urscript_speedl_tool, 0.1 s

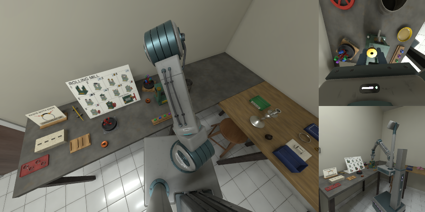R 72 554 610, 0 100 1, 65 0 -76, 29. Base. Camera 1566, 0 85 53, 100 0 0

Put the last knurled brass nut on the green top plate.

speedl(in_tool([0.003, 0.002, 0.052, 0.00, 0.00, 0.00]), a=5)
rq_move(255)
set_base([0.000, 0.000, 0.00])
